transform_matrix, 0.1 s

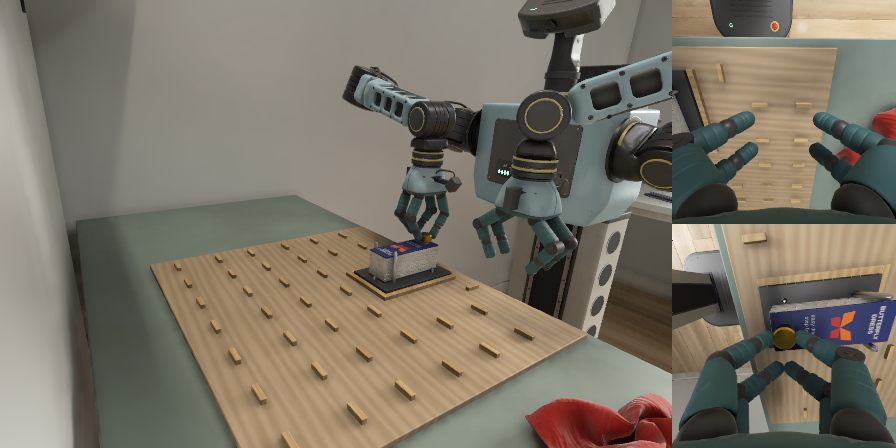R 359 -55 92, 0 0 -100, 100 -8 0, 19, tips 19 -17 131, 19 18 131, -19 8 127, -19 -8 127. L 380 178 115, 0 0 -100, -1 100 0, 54, tips 19 35 118, 19 -35 118, -19 -35 118, -19 35 118. Base. Camera 928 516 357, -51 -80 -31, -85 53 3
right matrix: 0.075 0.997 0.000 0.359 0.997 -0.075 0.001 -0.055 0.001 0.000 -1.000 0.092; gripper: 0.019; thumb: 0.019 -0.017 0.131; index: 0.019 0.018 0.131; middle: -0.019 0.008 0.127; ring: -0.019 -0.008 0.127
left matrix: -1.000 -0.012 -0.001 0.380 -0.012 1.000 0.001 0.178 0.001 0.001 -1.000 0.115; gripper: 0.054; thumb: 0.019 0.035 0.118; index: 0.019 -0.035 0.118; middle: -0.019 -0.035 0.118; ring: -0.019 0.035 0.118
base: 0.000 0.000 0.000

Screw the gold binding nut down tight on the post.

right matrix: 0.711 0.703 0.000 0.347 0.703 -0.711 0.000 -0.050 0.000 0.000 -1.000 0.093; gripper: 0.004; thumb: 0.019 -0.009 0.128; index: 0.019 0.006 0.127; middle: -0.019 0.007 0.127; ring: -0.019 -0.007 0.127
left matrix: -1.000 -0.012 0.001 0.380 -0.012 1.000 0.002 0.178 -0.001 0.002 -1.000 0.115; thumb: 0.019 0.034 0.117; middle: -0.019 -0.036 0.118
